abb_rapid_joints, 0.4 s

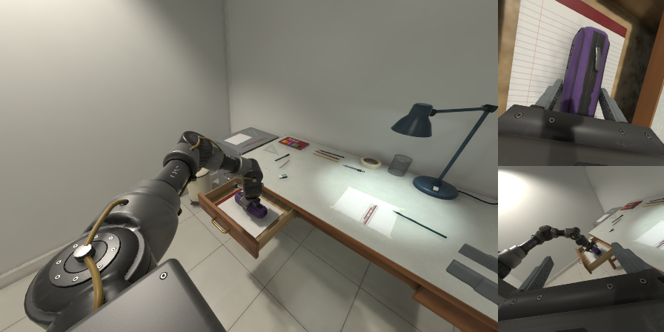R joints 44 35 -19 128 -56 1 -78, 479 -71 400, 25 97 -7, 90 -26 -34, 110. L joints 89 49 -123 82 -53 -22 36, 589 529 44, 30 34 -89, 95 -1 31, 68. Torso joints 607. Camera 113 63 683, 60 60 -53, 71 -71 0
T_ROB_R: MoveAbsJ [44.1,34.7,-18.8,128.5,-56.1,1.3,-77.9], vmax, fine, tool0;
T_ROB_R: g_MoveTo 110.0;
T_ROB_L: MoveAbsJ [89.5,49.4,-123.0,81.7,-53.1,-22.3,35.9], vmax, fine, tool0;
T_ROB_L: g_MoveTo 67.6;
Set_torso [607.2];

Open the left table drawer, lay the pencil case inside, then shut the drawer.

T_ROB_L: MoveAbsJ [90.1,49.4,-123.1,81.9,-53.9,-22.0,36.4], vmax, fine, tool0;
T_ROB_L: g_MoveTo 81.6;
